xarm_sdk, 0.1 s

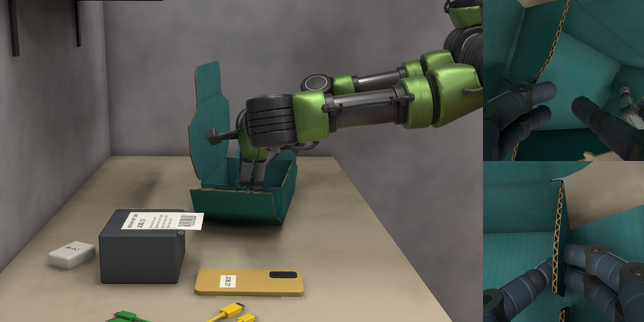R 486 -138 38, 66 3 -75, 0 -100 -4, 0, tips 0 -8 144, 12 6 145, -12 5 146. L 478 68 88, 20 -58 -79, 19 -77 61, 14, tips 0 15 145, 12 -14 147, -12 -17 148. Base. Camera 381 1118 363, 10 -97 -23, -100 -10 0
right.set_servo_cartesian([485.9, -138.5, 38.0, -176.8, -40.9, -1.9])
right.set_gripper_position(0)
right.move_thumb(0.0, -8.3, 144.4)
right.move_index(11.5, 6.5, 145.1)
right.move_middle(-11.5, 5.1, 145.8)
left.set_servo_cartesian([477.7, 68.5, 87.8, 142.1, -2.4, 15.5])
left.set_gripper_position(95)
left.move_thumb(0.0, 15.5, 145.3)
left.move_index(11.5, -14.4, 146.6)
left.move_middle(-11.5, -17.1, 147.5)
base.move(0.0, 0.0, 0.0)

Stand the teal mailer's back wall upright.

right.set_servo_cartesian([487.6, -138.2, 31.5, -176.9, -40.0, -1.7])
right.move_thumb(0.0, 9.7, 135.4)
right.move_index(11.5, -8.5, 139.1)
right.move_middle(-11.5, -7.9, 138.9)
left.set_servo_cartesian([482.3, 67.1, 75.7, 141.7, -3.3, 15.9])
left.set_gripper_position(133)
left.move_thumb(0.0, 15.2, 145.2)
left.move_index(11.5, -14.3, 146.6)
left.move_middle(-11.5, -27.1, 149.5)
